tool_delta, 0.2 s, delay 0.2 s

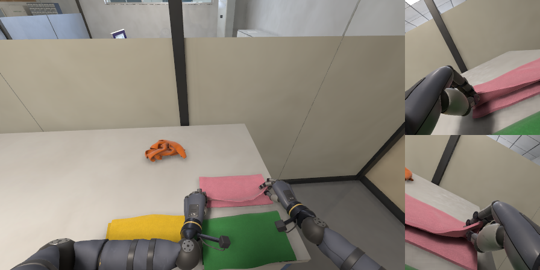R 260 604 402, -29 76 58, -6 -62 78, 0, tips 16 45 122, 27 54 126, 4 54 124, -12 49 122, -28 51 109. L 9 601 353, 22 75 63, 7 63 -77, 0, tips 19 -47 122, 16 -57 126, 4 -52 123, -12 -50 122, -28 -53 109. Base. Head 0 38. Camera 1437, 0 61 79, 100 0 0

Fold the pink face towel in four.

R499494502498500499500t503523487i493483492m501493497r500500500l500500500 L500507504502500501500t501477487i503520492m500503498r500500500 B500500500 E500501
